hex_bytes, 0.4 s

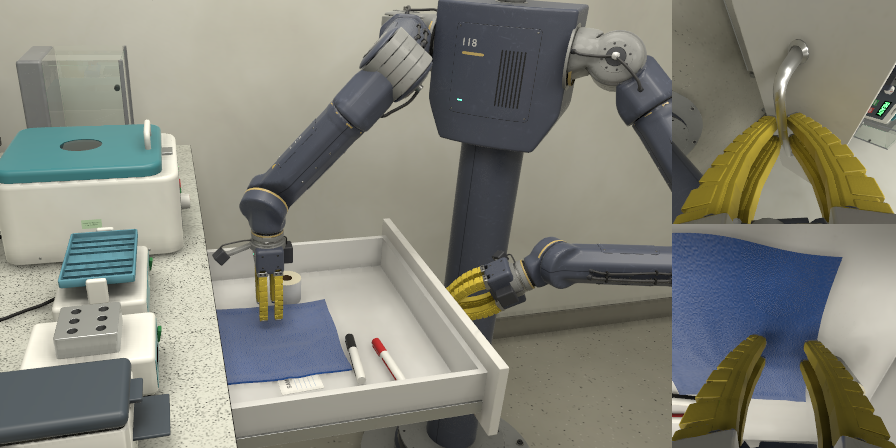R -112 699 1099, 1 100 0, -20 0 98, 46. L 258 698 1125, -83 54 13, -56 -82 -14, 7. Camera 729, 1 42 91, 100 -4 0

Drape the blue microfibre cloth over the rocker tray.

7FF7FA830800800800960800800800800800800FFC
